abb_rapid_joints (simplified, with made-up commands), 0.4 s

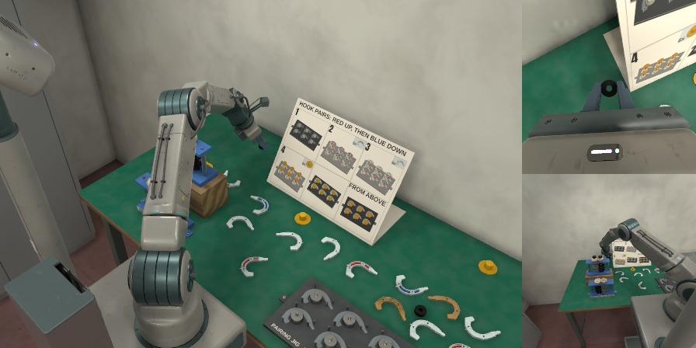R joints -41 58 -15 69 -19 38 -110, 706 314 943, 47 -17 -87, -36 -93 -2, 27. Torso joints 588. Base. Camera -274 -589 1971, 55 51 -66, 68 -74 -1
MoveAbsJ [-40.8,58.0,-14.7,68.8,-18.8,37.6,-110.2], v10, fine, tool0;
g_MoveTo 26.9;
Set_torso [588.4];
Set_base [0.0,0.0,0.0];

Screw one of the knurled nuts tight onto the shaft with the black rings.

MoveAbsJ [-50.9,40.5,-18.5,90.3,-22.1,36.3,-105.2], v400, fine, tool0;
g_MoveTo 0.0;
